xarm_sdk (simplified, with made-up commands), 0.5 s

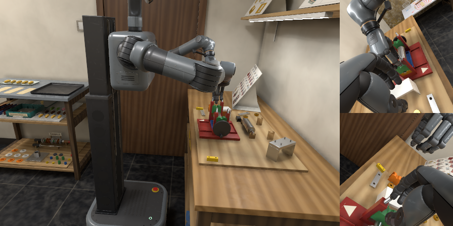R 471 115 909, 0 5 -100, 1 100 5, 25, tips 17 24 124, 25 65 126, 6 66 125, -14 66 121. L 435 270 987, 0 0 -100, -27 96 0, 30, tips 17 -23 123, 26 -70 125, 6 -70 125, -15 -70 121. Base. Camera 272 -1068 1283, -4 93 -37, 100 6 4
right.set_servo_cartesian([471.1, 114.5, 908.7, 177.1, 0.0, 179.3])
right.set_gripper_position(225)
right.move_thumb(16.9, 23.5, 123.6)
right.move_index(25.2, 65.4, 125.7)
right.move_middle(5.6, 65.6, 124.5)
right.move_ring(-14.3, 66.4, 120.6)
left.set_servo_cartesian([435.4, 269.7, 986.9, 179.9, -0.1, -164.4])
left.set_gripper_position(268)
left.move_thumb(16.9, -23.4, 123.5)
left.move_index(25.6, -69.8, 124.7)
left.move_middle(5.6, -70.4, 124.8)
left.move_ring(-14.7, -70.3, 121.1)
base.move(0.0, 0.0, 0.0)

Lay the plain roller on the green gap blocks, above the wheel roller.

right.set_servo_cartesian([513.1, 100.2, 931.7, 177.6, 0.0, 158.3])
right.set_gripper_position(539)
right.move_thumb(16.9, 8.5, 123.8)
right.move_index(27.5, 85.3, 124.5)
right.move_middle(5.6, 85.3, 124.6)
right.move_ring(-16.0, 85.2, 120.7)
left.set_servo_cartesian([435.1, 269.6, 986.7, 179.9, -0.1, -164.4])
left.set_gripper_position(269)
left.move_thumb(17.0, -23.8, 123.5)
left.move_index(25.3, -69.6, 124.6)
left.move_ring(-14.2, -69.9, 121.1)
